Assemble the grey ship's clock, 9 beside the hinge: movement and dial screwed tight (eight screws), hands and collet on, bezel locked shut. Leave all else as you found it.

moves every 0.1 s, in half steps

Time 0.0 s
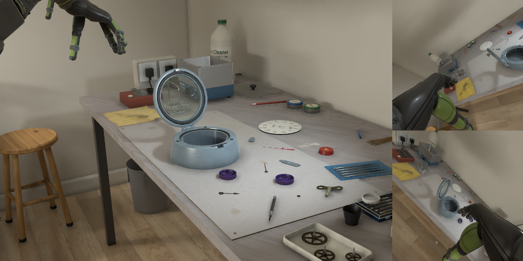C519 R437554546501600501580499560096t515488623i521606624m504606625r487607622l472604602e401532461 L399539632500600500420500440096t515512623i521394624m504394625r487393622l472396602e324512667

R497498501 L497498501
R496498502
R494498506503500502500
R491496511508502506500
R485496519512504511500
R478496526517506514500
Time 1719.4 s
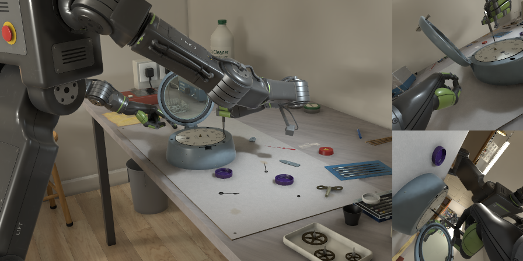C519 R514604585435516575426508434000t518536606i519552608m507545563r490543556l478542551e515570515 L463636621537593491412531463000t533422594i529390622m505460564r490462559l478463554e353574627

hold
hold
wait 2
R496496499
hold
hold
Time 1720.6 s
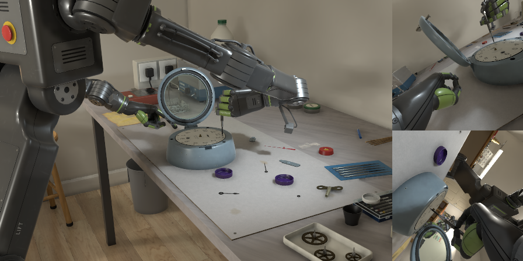C519 R514604586429515569431508428000t518536606i519552608m507545563r490543556l478542551e519561521 L463636621537593491412531463000t533422594i529390622m505460564r490462559l478463554e353574626

Re506488513
Rt501512494i504485486
R497500498
hold
hold
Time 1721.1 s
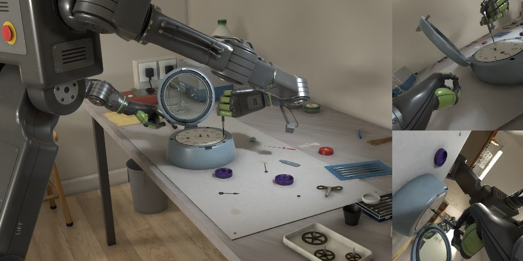C519 R514604585429515568432508427000t518536606i519552608m507545563r490543556l478542551e519560522 L463636621537593491412531463000t533422594i529390622m505460564r490462559l478463554e353574626

hold
hold
hold
hold
hold
R497498498
hold
R498500496
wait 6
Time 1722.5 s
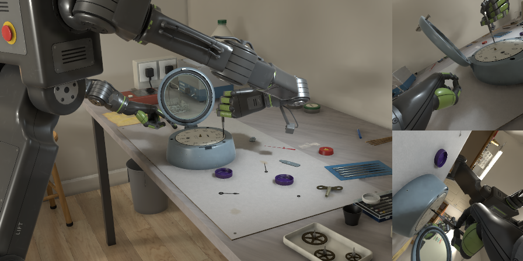C519 R514604585429515568432508427000t518536606i519552608m507545563r490543556l478542551e519560522 L463636621537593491412531463000t533422594i529390622m505460564r490462559l478463554e353574626

R497498501
hold
hold
hold
R498500499
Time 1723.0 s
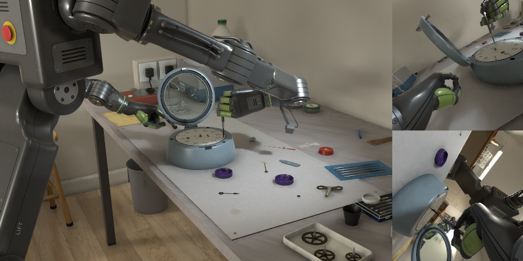C519 R514604585429515568432508427000t518536606i519552608m507545563r490543556l478542551e519560523 L463636621537593491412531463000t533422594i529390622m505460564r490462559l478463554e353574626

hold
Rt500512495
hold
hold
hold
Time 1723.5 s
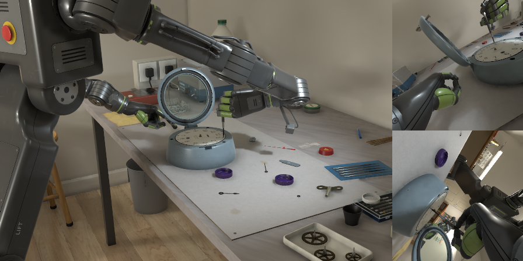C519 R514605586429515568432508427000t518536606i519552608m507545563r490543556l478542551e519560523 L463636621537593491412531463000t533422594i529390622m505460564r490462559l478463554e353574626

R497498498
hold
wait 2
R497500498
R497500498500504500500
R497502498500506500500e506498487
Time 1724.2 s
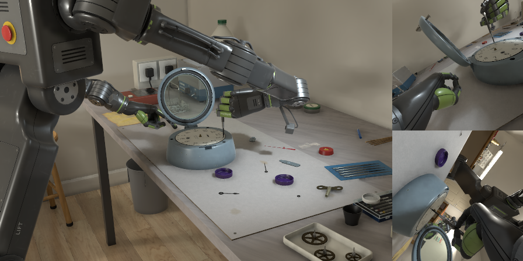C519 R513605586429515569431508428000t517536606i519552608m507545563r490543556l478542551e519560522 L463636621537593491412531463000t533422594i529390622m505460564r490462559l478463554e353574626

R498504496500510500500e508498477
R498504496500514500500e509500468
hold
hold
hold
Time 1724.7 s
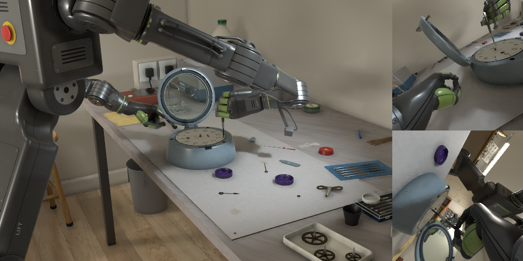C519 R514605586435515574426508433000t517536606i519552608m507545563r490543556l478542551e521560517 L463636621537593491412531463000t533422594i529390622m505460564r490462559l478463554e353574627

hold
R498504496500512500500
R498504496500522500500
R497502493498526499500
R498502496499526502500
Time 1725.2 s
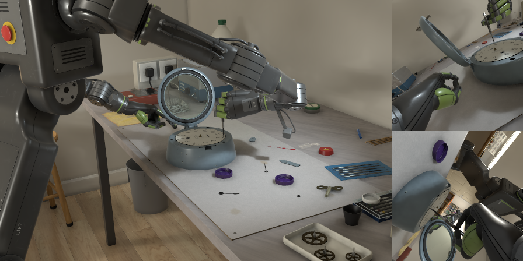C519 R514605586445516582418508443000t516536606i519552608m507545563r490543556l478542551e523559507 L463636621537593491412531463000t533422594i529390622m505460564r490462559l478463554e353574627

R498502496500526500500
R497502498500526500500
R498502496500526500500
R498502496500524500500
R498502496500516500500
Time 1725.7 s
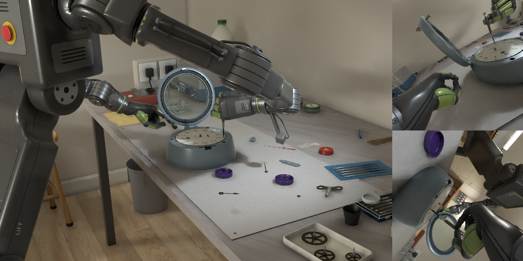C519 R514605586465515592407508463000t516536606i519552608m507545563r490543556l478542551e523559493 L463636621537593491412531463000t533422594i529390622m505460564r490462559l478463554e353574627

hold
hold
hold
hold
R498502499
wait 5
R498500499
